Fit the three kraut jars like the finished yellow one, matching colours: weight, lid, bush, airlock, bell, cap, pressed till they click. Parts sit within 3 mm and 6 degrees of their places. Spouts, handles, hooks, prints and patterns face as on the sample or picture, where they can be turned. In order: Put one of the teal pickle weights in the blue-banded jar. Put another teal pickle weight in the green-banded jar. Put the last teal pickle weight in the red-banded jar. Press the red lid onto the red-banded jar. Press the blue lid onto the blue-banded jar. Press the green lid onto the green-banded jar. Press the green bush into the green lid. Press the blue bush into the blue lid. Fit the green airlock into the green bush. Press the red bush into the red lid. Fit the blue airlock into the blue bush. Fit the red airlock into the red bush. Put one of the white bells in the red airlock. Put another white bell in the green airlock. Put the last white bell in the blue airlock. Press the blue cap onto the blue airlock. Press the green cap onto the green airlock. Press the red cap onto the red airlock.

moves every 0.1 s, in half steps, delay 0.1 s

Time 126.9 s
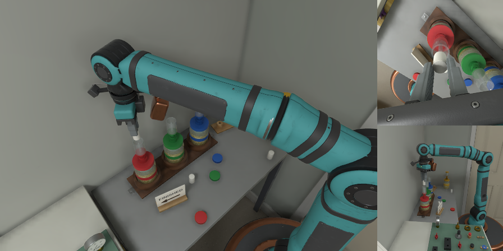C548 R457633366500600499494501600021

R503508499
R503518499
R503530499
R502534501
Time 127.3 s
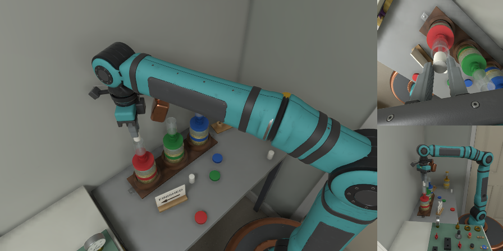C548 R457636366500600500494500600021

R502538501
R502536501
R503532499
R503526499
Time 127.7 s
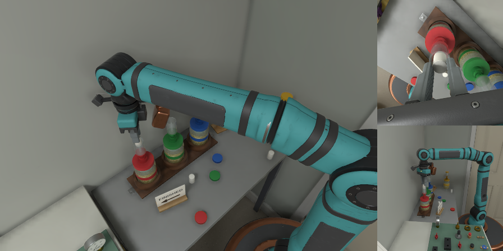C548 R457643366500600500494500600021

R503516499
hold
hold
R503496499
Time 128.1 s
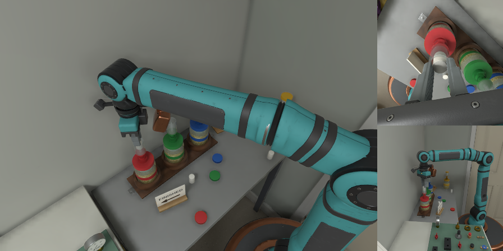C548 R457645366500600500494500600021

hold
hold
hold
R503498499500500500511
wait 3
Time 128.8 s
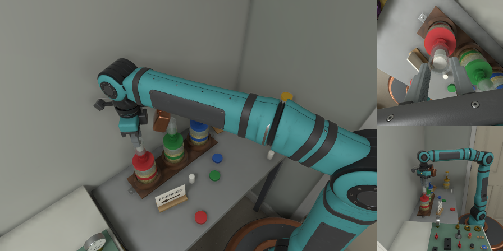C548 R457645366500600500494500600032

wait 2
R504488500
R512482499
R531488498
R552508497
